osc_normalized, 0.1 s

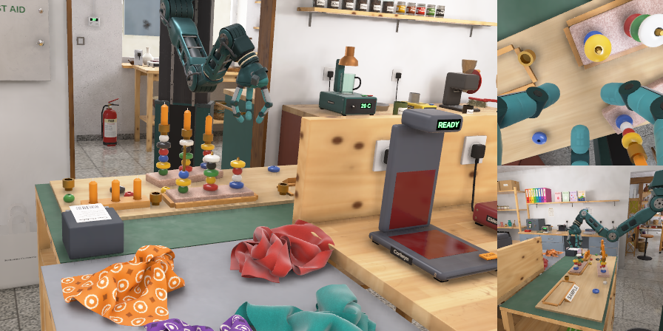R 517 325 254, 0 0 -100, -34 -94 0, 43, tips 0 -30 153, 26 15 152, -26 15 152. Base. Camera 2102 447 525, -96 -7 -26, -9 99 6

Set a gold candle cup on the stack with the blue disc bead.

[-0.034, 0.135, -0.016, 0.001, 0.002, -0.015, 0.41, 0.000, 0.000, 0.000, 0.000, 0.000, 0.000, 0.000, 0.000, 0.000, 0.000, 0.000, 0.000]
